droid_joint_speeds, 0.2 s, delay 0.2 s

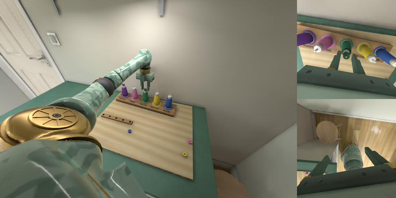R joints 105 74 -87 125 -124 119 -128, 388 -326 220, -1 0 -100, -65 -76 1, 110. L joints 65 55 -33 65 111 -135 72, 527 528 146, -1 0 -100, 42 -91 0, 33. Torso joints 299. Base. Head 48 39. Camera 139 64 545, 52 58 -63, 74 -67 0

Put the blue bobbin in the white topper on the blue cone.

[0.00, 0.01, 0.00, 0.02, 0.00, 0.00, 0.01, 0.00, -0.02, 0.33, -0.14, 0.54, 0.56, -0.21, 0.50, 0.70, 0.000, 0.000, 0.000, 0.00, 0.00, 0.00]
